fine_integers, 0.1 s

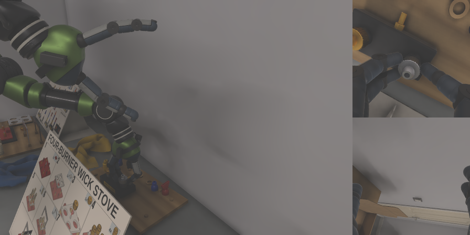R 651 -272 471, 97 -8 -24, 24 -2 97, 126, tips 0 -75 146, 12 74 147, -12 74 147. L 602 36 64, -14 11 -98, 79 -59 -18, 23, tips 0 21 145, 12 -20 146, -12 -20 146. Base. Camera 632 -698 562, 17 91 -37, 98 -19 0
65071,-27208,47068,14274,13135,10265,12610,0,-7490,14557,1151,7372,14670,-1152,7372,14670,60170,3597,6416,-26665,-13268,1125,2302,0,2054,14520,1151,-1951,14630,-1152,-1964,14640,0,0,0

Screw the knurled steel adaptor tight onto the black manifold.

65092,-27225,47058,14278,13143,10256,12610,0,-7483,14560,1152,7360,14675,-1151,7360,14675,60090,3534,6436,-29038,-6015,487,2154,0,2154,14521,1152,-1551,14630,-1152,-2163,14632,19,4,1
